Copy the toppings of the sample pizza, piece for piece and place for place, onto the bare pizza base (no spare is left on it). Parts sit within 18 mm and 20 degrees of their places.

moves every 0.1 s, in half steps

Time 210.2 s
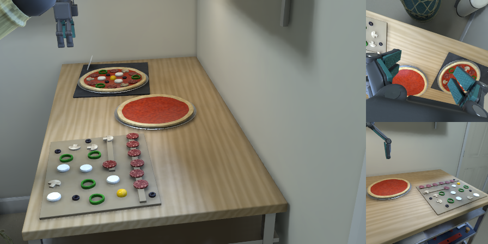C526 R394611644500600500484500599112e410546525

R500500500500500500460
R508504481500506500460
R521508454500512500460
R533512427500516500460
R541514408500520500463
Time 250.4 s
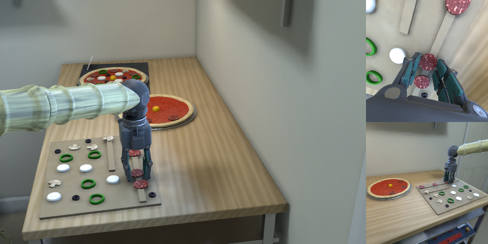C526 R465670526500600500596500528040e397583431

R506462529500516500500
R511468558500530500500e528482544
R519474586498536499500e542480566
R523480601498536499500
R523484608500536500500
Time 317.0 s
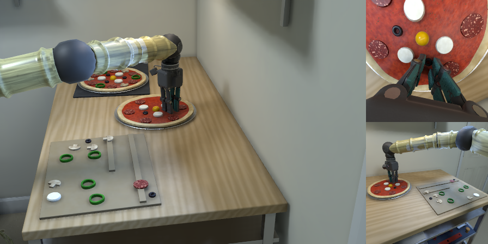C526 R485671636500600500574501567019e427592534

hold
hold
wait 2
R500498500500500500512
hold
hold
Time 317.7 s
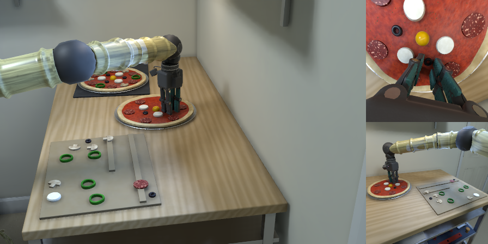C526 R485671636500600500574500567031e427592533

hold
R500494500
R500480500
R491466495500504500500
R473460479500516500500
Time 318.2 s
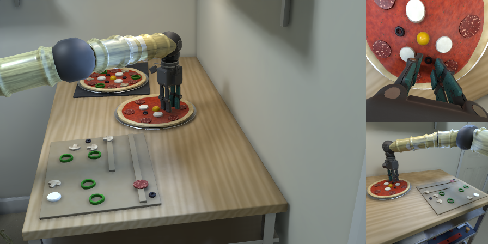C526 R484667636500600500575500566031e427590532

R454462460500526500500
R434470444500528500500
R422478436500528500500
R416484432500530500500
R414490432499530502500
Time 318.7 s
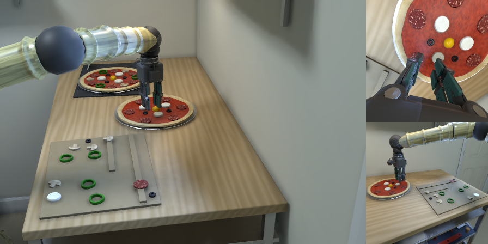C526 R466660621501600500590499544031e425577511

R414494432499528502500
R415496430499528502500
R415500430499530502500
R414502432499530504500
R414506432499530504500
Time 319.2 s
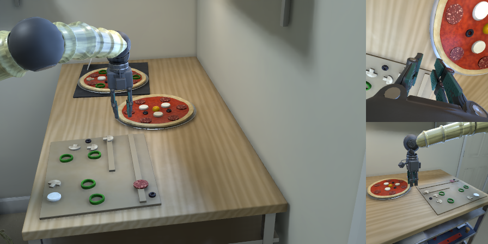C526 R443659602501600500598499518031e419567489

R417510430499530502500
R417514430499528502500
R423520436499528502500
R440524452499530502500
R461522471497524501500
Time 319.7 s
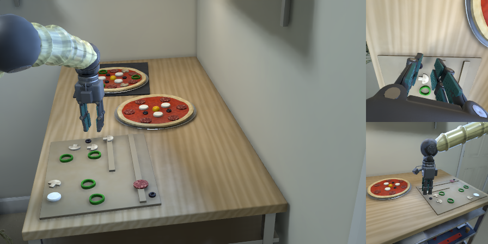C526 R422664584501600501599499490031e412562472

R483512488497512501500
R496504499499504502500
hold
hold
R498518499
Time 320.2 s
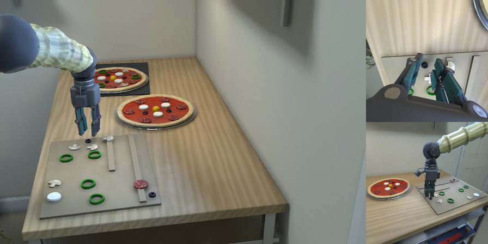C526 R420665583500600500599500484031e412562472

R496536501
R497534501
R500522500
R500510500
hold
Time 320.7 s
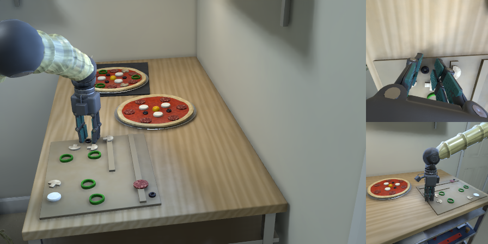C526 R419672583500600500599500484031e414565473

hold
R500500500500500500490
hold
hold
hold
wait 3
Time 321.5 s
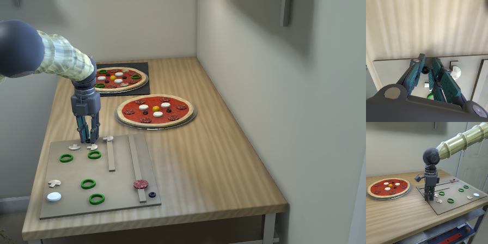C526 R420672583500600500599500484021e414565473

R497498501500500500497
hold
R500500500
hold
hold
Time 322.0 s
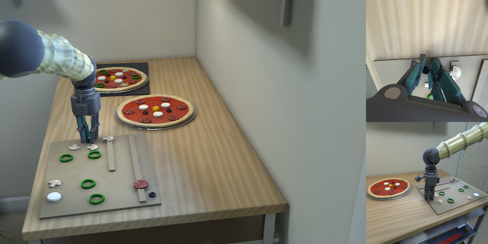C526 R419672583500600500599500484018e414565473

hold
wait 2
R499482502
R501466504
R512460521500504500500
R525464539500506500500
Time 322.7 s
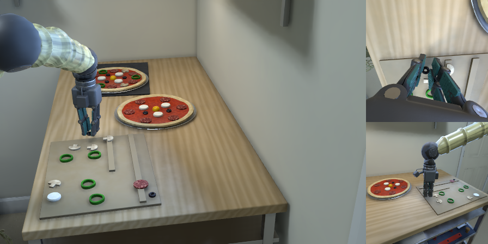C526 R421665586500600500598500483018e413563474

R542470561500506500500
R550476576500508500500
R554482584500508500500e522506578
R555488584500508500500e521512580
R555492584501508498500e519512581
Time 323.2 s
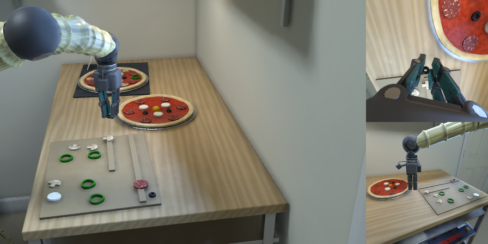C526 R436660607499600500597501475018e418563493

R555494584501506498500
R555496584501506498500
R555500584501508498500
R555502584501508498500
R555502584501508498500
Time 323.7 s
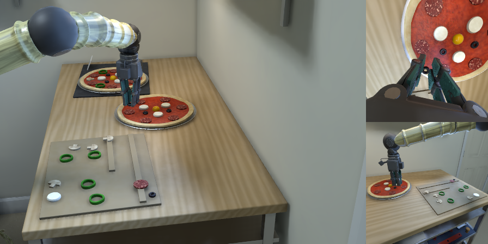C526 R452660630499600499595501469018e421568517

R555506584501508498500
R556508582501508498500
R556514582503508499500
R555518580503506497500
R543524564501506496500
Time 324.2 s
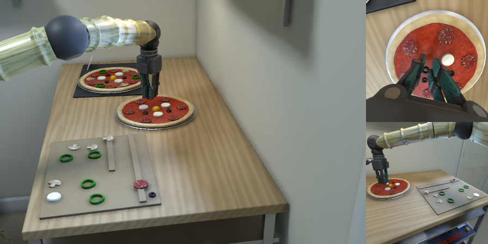C526 R467663652499600500593501462018e422579542

R529522542501508498500
R515514519
hold
hold
hold
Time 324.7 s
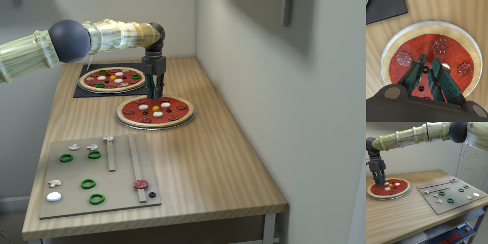C526 R469666656500600500591500459018e421583549

hold
R502514501500504500500
R502528501500508500500
R500530500
R500520500
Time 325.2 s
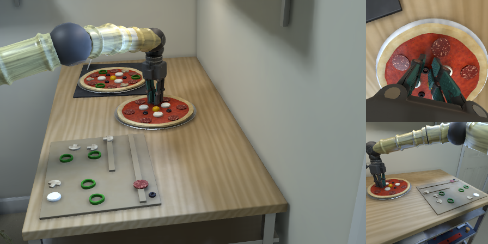C526 R470671656499600500590501456018e421585550

R500508500
hold
hold
R498500499500500500508
hold
hold
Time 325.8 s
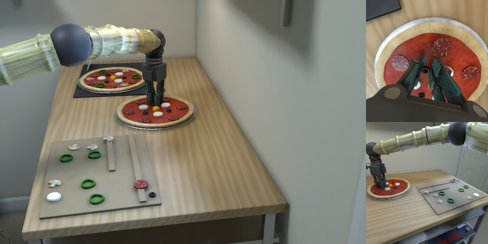C526 R470672656500600500590500456026e422586550

hold
R499496502
R500480500
R500466500
R500474500
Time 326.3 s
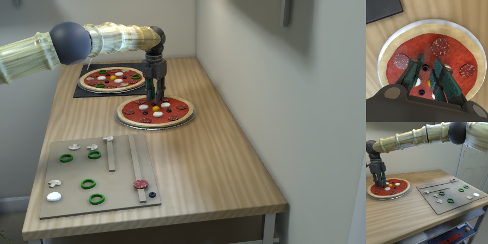C526 R470669656500600500590500456026e421584549

hold
R500500500
hold
hold
hold
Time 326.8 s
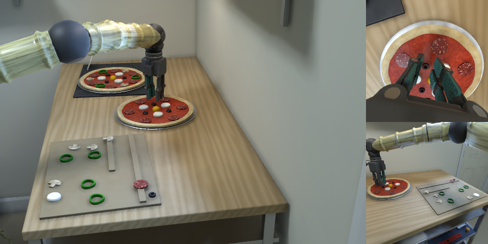C526 R470666656500600500590500456026e421583549

R486488477500502500525
R471474451
R457470428501504498500
R449476415
R446484410499502502500
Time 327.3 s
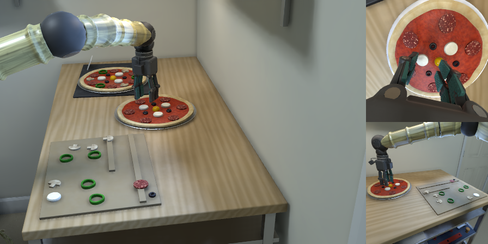C526 R461661642501600501589499454051e422573532

R447488408499504502500
R445490408499504502500
R445492408497504501500
R445494408
R447496408499502502500
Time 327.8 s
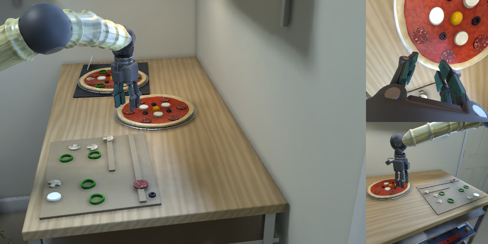C526 R446659617501600500587499451051e419563506

R445498408499504504500
R445498408
R445502408497504501500
R445502408
R445502408499504502500
